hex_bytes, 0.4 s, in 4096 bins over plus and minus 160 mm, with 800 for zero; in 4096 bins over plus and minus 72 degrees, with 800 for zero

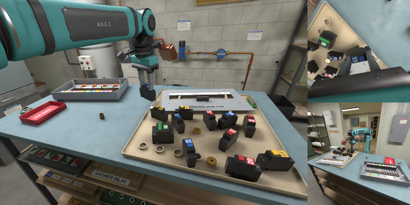R -42 220 538, 1 100 0, -67 1 74, 44. Base. Camera 1268, -3 49 87, 100 6 0

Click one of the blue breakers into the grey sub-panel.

98FC9D7FB7FD808930B10800800800
